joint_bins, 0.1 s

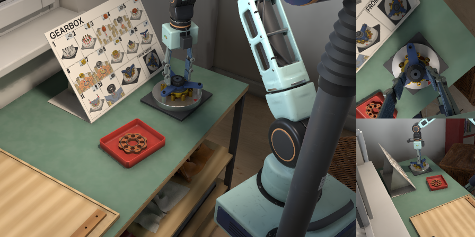R joints 9 39 -5 85 4 55 -3, 581 -111 94, 0 1 -100, -19 -98 -1, 59. Torso joints 271. Base. Camera -346 660 903, 59 -50 -63, -62 -78 4

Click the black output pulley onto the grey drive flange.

128 125 128 126 128 132 128 109 128 128 128 128
